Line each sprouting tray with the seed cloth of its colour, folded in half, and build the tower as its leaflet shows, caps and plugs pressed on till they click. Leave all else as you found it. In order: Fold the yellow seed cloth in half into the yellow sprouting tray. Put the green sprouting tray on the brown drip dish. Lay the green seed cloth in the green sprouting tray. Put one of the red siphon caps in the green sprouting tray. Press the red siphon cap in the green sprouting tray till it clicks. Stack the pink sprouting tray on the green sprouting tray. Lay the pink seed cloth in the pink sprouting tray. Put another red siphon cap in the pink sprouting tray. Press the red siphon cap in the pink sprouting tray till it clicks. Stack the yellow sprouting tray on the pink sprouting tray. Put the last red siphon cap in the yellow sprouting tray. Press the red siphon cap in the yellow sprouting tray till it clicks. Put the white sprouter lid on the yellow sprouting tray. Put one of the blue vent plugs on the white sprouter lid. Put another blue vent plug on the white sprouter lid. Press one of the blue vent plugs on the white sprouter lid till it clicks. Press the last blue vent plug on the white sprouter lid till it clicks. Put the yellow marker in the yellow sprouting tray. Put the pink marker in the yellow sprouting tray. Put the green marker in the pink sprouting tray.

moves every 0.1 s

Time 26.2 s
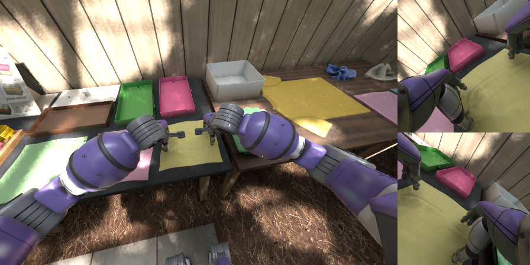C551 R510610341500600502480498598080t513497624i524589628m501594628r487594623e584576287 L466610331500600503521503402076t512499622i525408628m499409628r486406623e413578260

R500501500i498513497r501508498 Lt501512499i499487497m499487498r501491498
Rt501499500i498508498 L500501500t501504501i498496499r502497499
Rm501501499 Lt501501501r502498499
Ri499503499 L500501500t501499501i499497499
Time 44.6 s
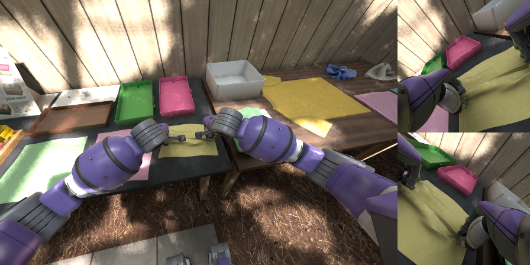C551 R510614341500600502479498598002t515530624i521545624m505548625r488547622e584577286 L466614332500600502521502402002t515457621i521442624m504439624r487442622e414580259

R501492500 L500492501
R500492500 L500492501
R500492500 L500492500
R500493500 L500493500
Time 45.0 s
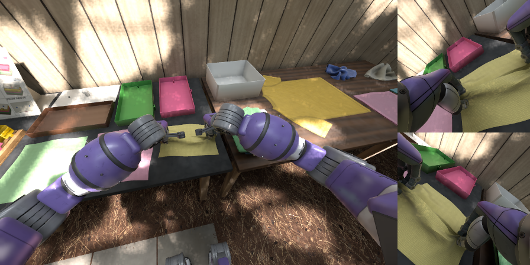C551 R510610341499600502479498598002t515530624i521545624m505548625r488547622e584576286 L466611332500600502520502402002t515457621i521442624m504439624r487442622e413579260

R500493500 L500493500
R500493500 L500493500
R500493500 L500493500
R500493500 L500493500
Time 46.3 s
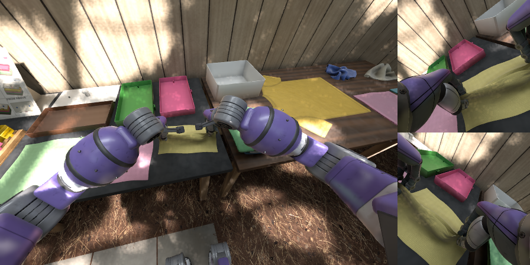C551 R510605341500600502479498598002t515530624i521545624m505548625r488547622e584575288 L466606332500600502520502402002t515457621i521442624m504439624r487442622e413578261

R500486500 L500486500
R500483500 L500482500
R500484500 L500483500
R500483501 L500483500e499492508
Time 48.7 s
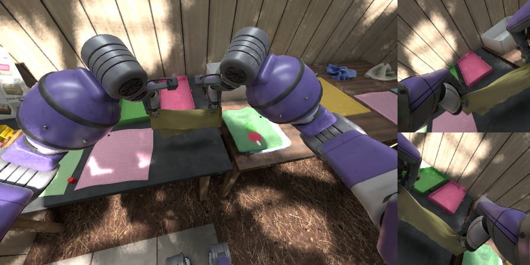C551 R510572341500600502479498598002t515530624i521545624m505548625r488547622e579563300 L466572332500600501520501402002t515457621i521442624m504439624r487442622e413561275

hold
hold
hold
hold
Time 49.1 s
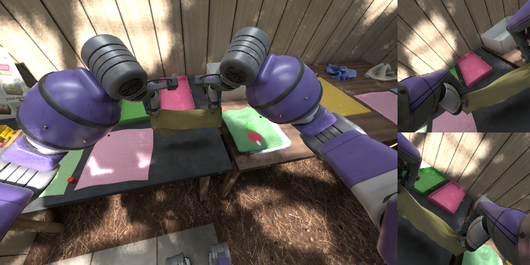C551 R510572341500600502479498598002t515530624i521545624m505548625r488547622e579563300 L466572332500600501520501402002t515457621i521442624m504439624r487442622e413561275

hold
hold
hold
hold
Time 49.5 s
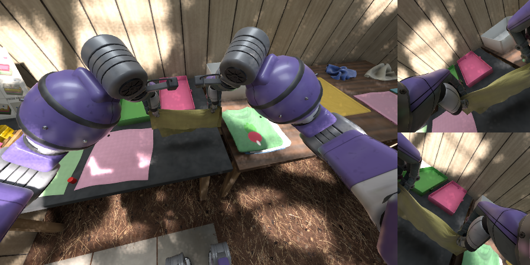C551 R510572341500600502479498598002t515530624i521545624m505548625r488547622e579563300 L466572332500600501520501402002t515457621i521442624m504439624r487442622e413561275

hold
hold
hold
hold
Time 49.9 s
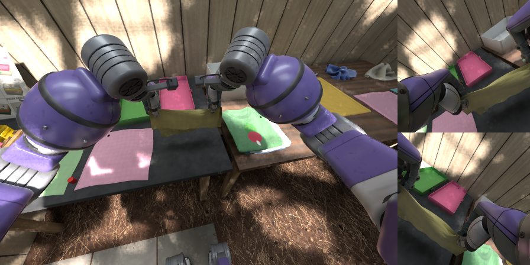C551 R510572341500600502479498598002t515530624i521545624m505548625r488547622e579563300 L466572332500600501520501402002t515457621i521442624m504439624r487442622e413561275

hold
hold
hold
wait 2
R500494500504501501500 L500494500505500501500e494493500
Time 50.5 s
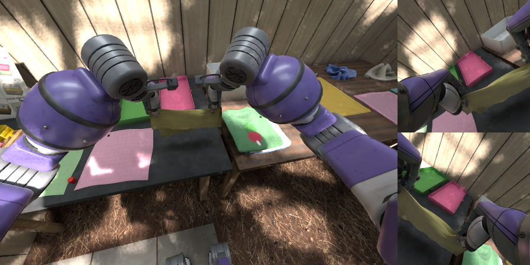C551 R510572341500600502479498598002t515530624i521545624m505548625r488547622e579563300 L466572332500600501520501402002t515457621i521442624m504439624r487442622e413561275

R500489500509501502500 L500489500509500502500e489487499
R500486500511500502500 L500486500511500502500e491489499
R500487500511500502500 L500486500511500502500
R501487500510500502500 L500487500511500502500r500501500
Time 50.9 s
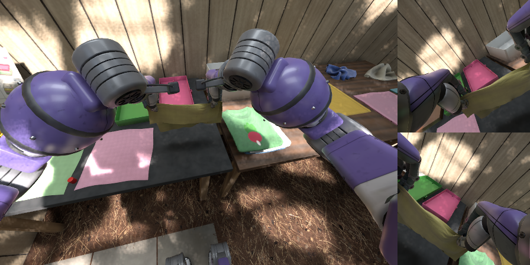C551 R510567342497599516480483597002t515530624i521545624m505548625r488547622e581562300 L466567332497599516520517403002t515457621i521442624m504439624r487442622e409557275

R501488500509500502500 L500488500510500502500
R500493500506500501500 L500493500506500501500
hold
L500500500
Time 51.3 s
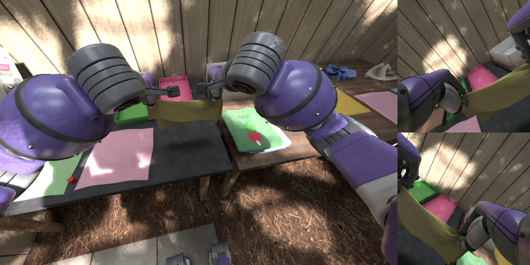C551 R510564342495597525481474595002t515530624i521545624m505548625r488547622e582562299 L466563333495597526520526406002t515457621i521442624m504439624r487443622e409556274

hold
hold
R500499500 B500501500
B501503501
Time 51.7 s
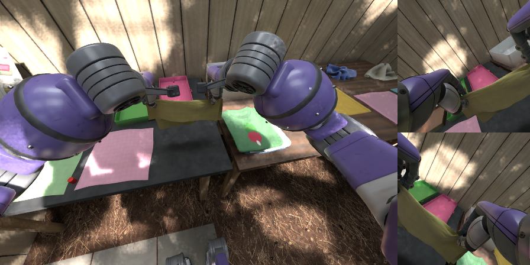C551 R510563342495597525481475595002t515530624i521545624m505548625r488547622e582562299 L466563333495597525520526405002t515457621i521442624m504439624r487443622e409556274

B502505501
B503508502
B504510503
B505513503
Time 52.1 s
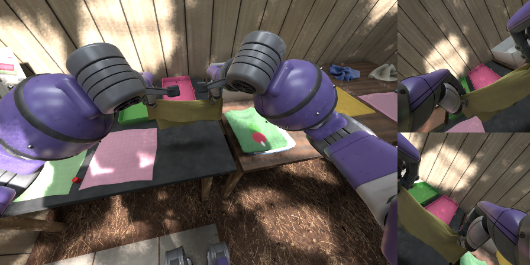C551 R510563342495597525481475595002t515530624i521545624m505548625r488547622e582562299 L466563333495597525520526405002t515457621i521442624m504439624r487443622e408556274

B506515503
B506517504
B507519505
B508521505
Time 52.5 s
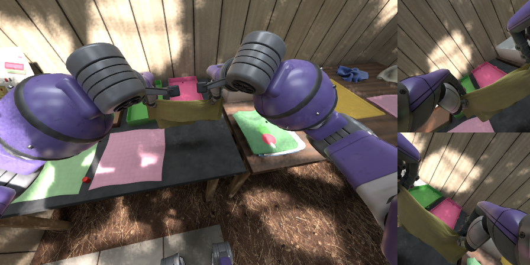C551 R510563342495597525481475595002t515530624i521545624m505548625r488547622e583562299 L466563333495597526520526405002t515457621i521442624m504439624r487443622e410556274

B509523506
B510525507
B510528507
B511529507
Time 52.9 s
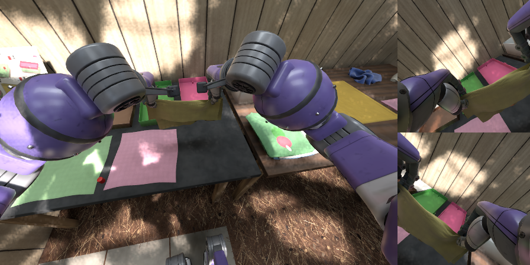C551 R510563342495597525480475595002t515530624i521545624m505548625r488547622e584562299 L466563333495597525520526405002t515457621i521442624m504439624r487443622e410556274

B511530507
B512532508
B513533508
B513534508
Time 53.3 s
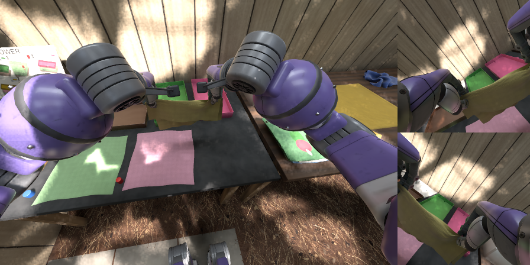C551 R510563342495597525481475595002t515530624i521545624m505548625r488547622e584562299 L466563333495597525520526405002t515457621i521442624m504439624r487443622e411556274

B514536509
B514537509
B514537509
B514539509
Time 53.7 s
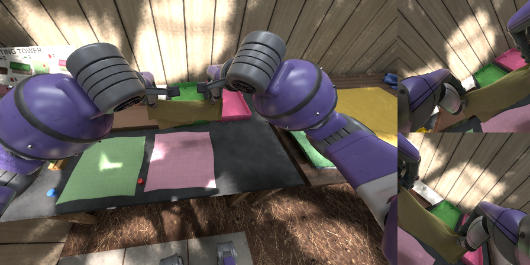C551 R510563342495597525481475595002t515530624i521545624m505548625r488547622e584562299 L466563333495597525520526405002t515457621i521442624m504439624r487443622e411556274

B514539510
B515540510
B515540510
B515540510
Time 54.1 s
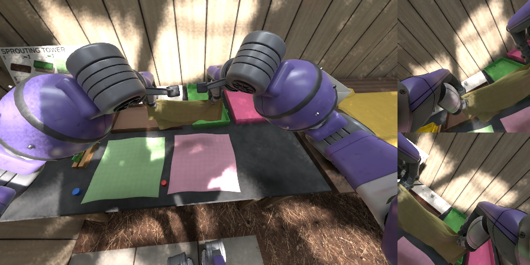C551 R510563342495597525481475595002t515530624i521545624m505548625r488547622e585562298 L466563333495597525520526405002t515457621i521442624m504439624r487443622e411556274

B515540510
B516540510
B515540510
B515540510
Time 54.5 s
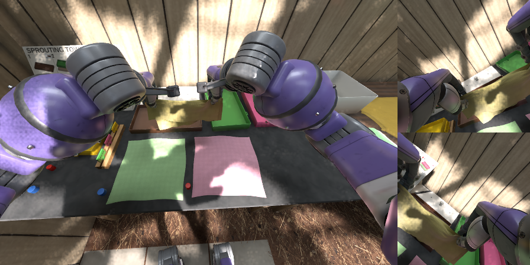C551 R510563342495597525481475595002t515530624i521545624m505548625r488547622e585562298 L466563333495597525520526405002t515457621i521442624m504439624r487443622e411556274

B515539509
B515539509
B514539510
B514538510
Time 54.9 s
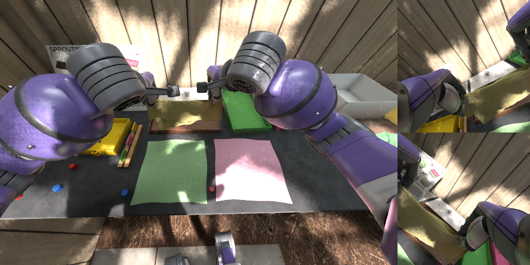C551 R510563342495597525481475595002t515530624i521545624m505548625r488547622e582562299 L466563333495597525520526405002t515457621i521442624m504439624r487443622e409556274

L500500499 B514537509
B514536508
B513534508
B512532508
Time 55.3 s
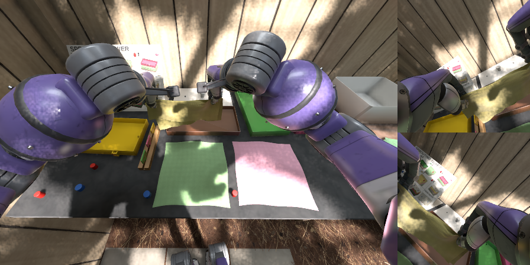C551 R510563342495597525481475595002t515530624i521545624m505548625r488547622e584562299 L466564333495597525520526405002t515457621i521442624m504439624r487443622e411556274

B511530508
B511530508
B511529507
B510527506
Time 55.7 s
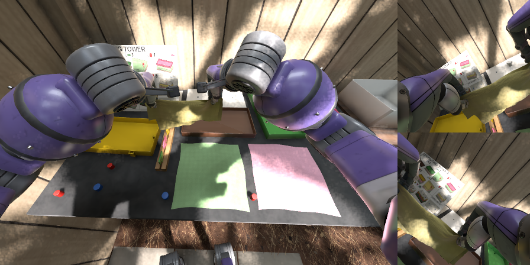C551 R510563342495597525481475595002t515530624i521545624m505548625r488547622e584562299 L466564333495597525520526405002t515457621i521442624m504439624r487443622e411556274

B509524506
B509522506
B508520505
B507518504
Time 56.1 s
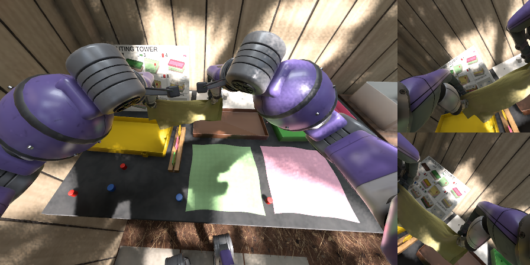C551 R510563342495597525481475595002t515530624i521545624m505548625r488547622e583562299 L466564333495597525520526405002t515457621i521442624m504439624r487443622e410556274

B506516504
B505514504
B505512503
B504510502
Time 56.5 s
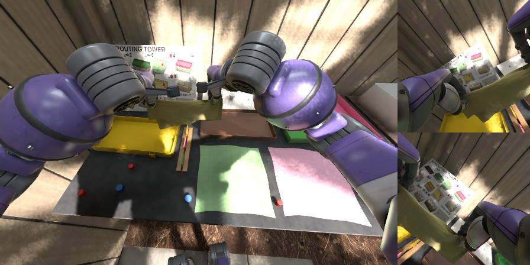C551 R510563342495597525481475595002t515530624i521545624m505548625r488547622e583562299 L466563333495597525520526405002t515457621i521442624m504439624r487443622e409556274

B503507502
B502504501
B501502501
hold
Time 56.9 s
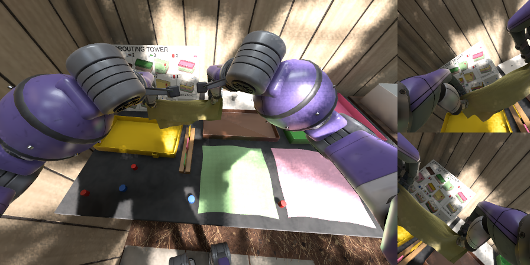C551 R510563342495597525481475595002t515530624i521545624m505548625r488547622e582562299 L466564333495597525520526405002t515457621i521442624m504439624r487443622e409556274

hold
hold
R490501495500502500500 L490501498500502500500
R480501490500503500500 L480501495500503500500
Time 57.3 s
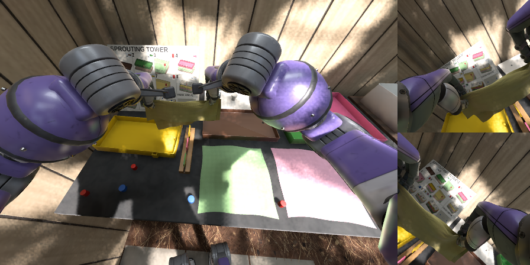C551 R507564341495597525482475595002t515530624i521545624m505548625r488547622e580562300 L463564332495597525518526405002t515457621i521442624m504439624r487443622e407556273

R475501488500503500500 L474501494500503500500
R476501489500504500500 L476502494500504500500
R477502489500504500500 L477502495500504500500
R477501489500503500500e476493511 L477501495500503500500
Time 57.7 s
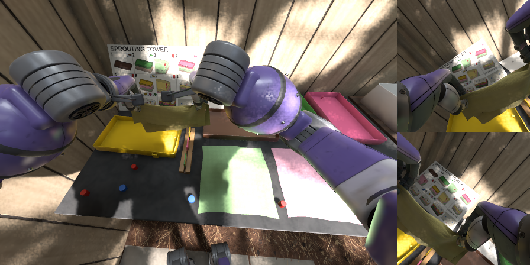C551 R497564336497597525487475596002t515530624i521545624m505548625r488547622e567564304 L453564330497597526513526404002t515457621i521442624m504439624r487443622e397556263

R476501488500503500500e485473517 L476501494500503500500
R476502488500504500500e489458521 L476502494500504501500
R477502489500504501500e487456519 L477502495500504500500
R477501489499503501500e481459515 L477502495500504500500
